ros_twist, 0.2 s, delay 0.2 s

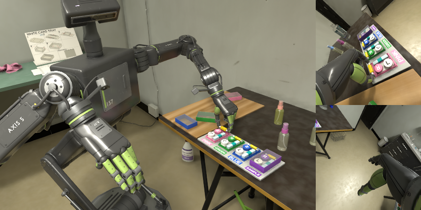R 380 -328 249, 0 0 -100, 100 0 0, 96, tips 15 -12 123, 21 106 124, 4 106 125, -13 107 122, -28 104 102. L 426 273 42, 0 1 -100, -91 41 0, 28, tips 15 -18 124, 15 -75 125, 6 -45 67, -10 -42 59, -22 -40 54. Base. Camera 709 -628 620, -51 74 -44, 84 53 -8

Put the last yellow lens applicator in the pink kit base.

right_twist: {linear: {x: 0.000, y: 0.000, z: 0.000}, angular: {x: 0.00, y: 0.00, z: 0.00}}
right_gripper: {position: 0.096}
right_thumb: {thumb_x: 0.000, thumb_y: 0.000, thumb_z: 0.000}
right_index: {index_x: 0.000, index_y: 0.000, index_z: 0.000}
right_middle: {middle_x: 0.000, middle_y: 0.000, middle_z: 0.000}
right_ring: {ring_x: 0.000, ring_y: 0.000, ring_z: 0.000}
right_little: {little_x: 0.000, little_y: 0.000, little_z: 0.000}
left_twist: {linear: {x: -0.001, y: 0.003, z: -0.003}, angular: {x: 0.00, y: 0.00, z: 0.00}}
left_gripper: {position: 0.012}
left_thumb: {thumb_x: 0.000, thumb_y: 0.000, thumb_z: 0.000}
left_index: {index_x: 0.000, index_y: 0.000, index_z: 0.000}
left_middle: {middle_x: 0.000, middle_y: 0.000, middle_z: 0.000}
left_ring: {ring_x: 0.000, ring_y: 0.000, ring_z: 0.000}
left_little: {little_x: 0.000, little_y: 0.000, little_z: 0.000}
cmd_vel: {linear: {x: 0.000, y: 0.000}, angular: {z: 0.00}}
